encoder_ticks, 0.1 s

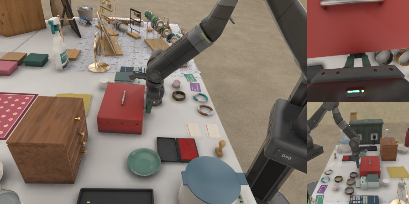R joints 74 62 76 -4 35 -10, 150 -588 797, 0 -12 -99, -87 -48 6, 21. Torso joints 492. Camera 779 -267 1347, -73 -35 -59, -48 87 8
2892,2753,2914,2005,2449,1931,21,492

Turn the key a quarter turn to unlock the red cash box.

2870,2753,2947,1891,2411,2033,0,492
